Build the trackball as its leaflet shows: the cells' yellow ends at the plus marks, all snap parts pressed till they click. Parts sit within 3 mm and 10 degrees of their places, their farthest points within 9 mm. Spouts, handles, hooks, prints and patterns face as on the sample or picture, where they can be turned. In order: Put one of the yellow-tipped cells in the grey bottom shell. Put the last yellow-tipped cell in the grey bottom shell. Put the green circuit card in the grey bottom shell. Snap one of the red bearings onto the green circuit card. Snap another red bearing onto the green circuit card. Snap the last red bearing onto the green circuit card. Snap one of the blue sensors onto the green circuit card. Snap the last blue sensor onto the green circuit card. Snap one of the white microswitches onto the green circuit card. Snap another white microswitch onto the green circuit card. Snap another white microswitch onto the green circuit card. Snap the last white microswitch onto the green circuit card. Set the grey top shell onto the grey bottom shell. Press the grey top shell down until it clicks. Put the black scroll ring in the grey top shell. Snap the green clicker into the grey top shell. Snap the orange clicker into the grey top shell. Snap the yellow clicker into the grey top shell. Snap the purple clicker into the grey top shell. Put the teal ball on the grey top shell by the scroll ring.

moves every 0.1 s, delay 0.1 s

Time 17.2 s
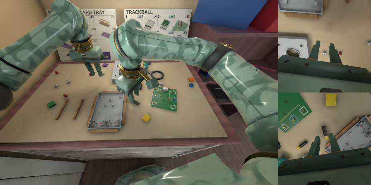C551 R495583302501600499444500417027e563545315 L450578332501600499401501515027e410544275 E484551

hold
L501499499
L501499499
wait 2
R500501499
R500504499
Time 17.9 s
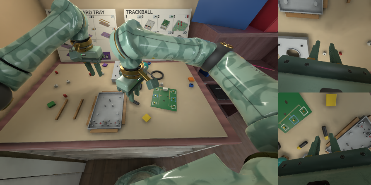C551 R495583302501600499444500417027e563545315 L450578332501600499401501515027e410544275 E484551

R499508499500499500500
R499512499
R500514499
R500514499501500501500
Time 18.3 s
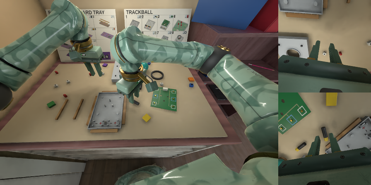C551 R495587302501600499444500417027e563549315 L450578332501600499401501515027e410544275 E484551

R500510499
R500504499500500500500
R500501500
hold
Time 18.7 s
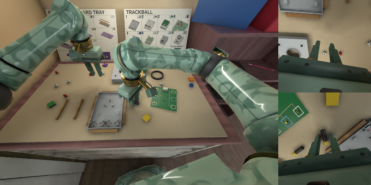C551 R494591301501600499444500417027e563552315 L450578332501600499401501515027e409544275 E484551

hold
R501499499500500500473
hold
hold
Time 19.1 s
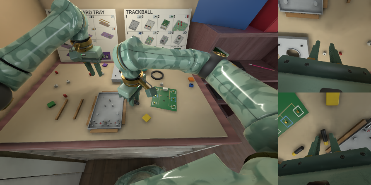C551 R495591301501600499445500417012e563552315 L450578332501600499401501515027e410544275 E484551

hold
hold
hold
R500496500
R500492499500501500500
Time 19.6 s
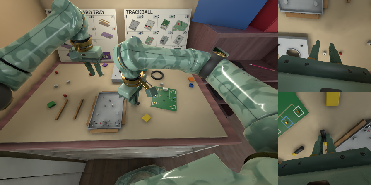C551 R495590302501600499444500417012e563551315 L450578332501600499401501515027e410544275 E484551

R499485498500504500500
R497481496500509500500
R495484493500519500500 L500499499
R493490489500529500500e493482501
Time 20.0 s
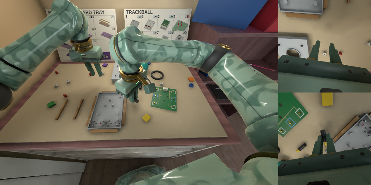C551 R493583299501600499427500431012e562543316 L450578332501600499401501515027e409544275 E484551

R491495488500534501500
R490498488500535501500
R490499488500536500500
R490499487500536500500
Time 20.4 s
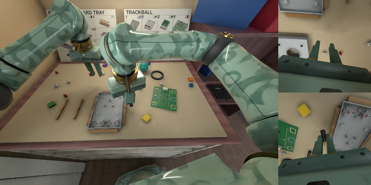C551 R489583295500600499404500472012e558536316 L450578332501600499401501515027e409544275 E484551

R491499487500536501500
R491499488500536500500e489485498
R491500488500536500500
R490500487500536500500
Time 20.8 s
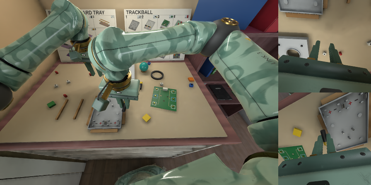C551 R485583290500600500404500527012e552528315 L450578332501600499401501515027e410544275 E484551

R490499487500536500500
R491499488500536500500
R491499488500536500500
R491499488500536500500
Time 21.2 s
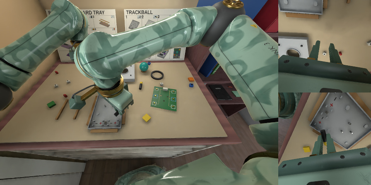C551 R480583285501600500433500574012e546519312 L450578332501600499401501515027e409544275 E484551

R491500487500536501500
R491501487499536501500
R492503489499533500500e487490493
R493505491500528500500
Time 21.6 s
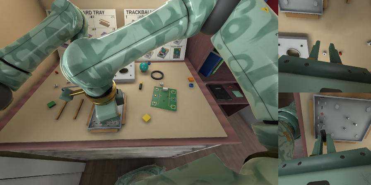C551 R476584280501600499480501598012e540512308 L450578332501600499401501515027e410544275 E484551

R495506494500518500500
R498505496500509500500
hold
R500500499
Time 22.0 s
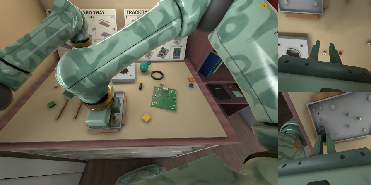C551 R475586278501600500498500600012e538511307 L450578332501600499401501515027e410544275 E484551

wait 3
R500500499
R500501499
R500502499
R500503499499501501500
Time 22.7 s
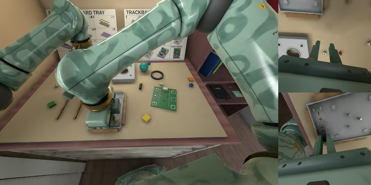C551 R475587278501600499498501600012e537511307 L450578332501600499401501515027e410544275 E484551

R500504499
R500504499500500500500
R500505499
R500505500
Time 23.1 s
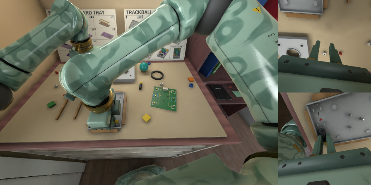C551 R475589278500600499499501600012e537513308 L450578332501600499401501515027e410544275 E484551

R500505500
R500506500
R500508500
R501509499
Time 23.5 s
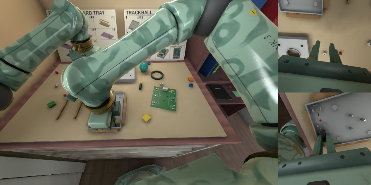C551 R474590278500600499498501600012e537514308 L450578332501600499401501515027e409544275 E484551

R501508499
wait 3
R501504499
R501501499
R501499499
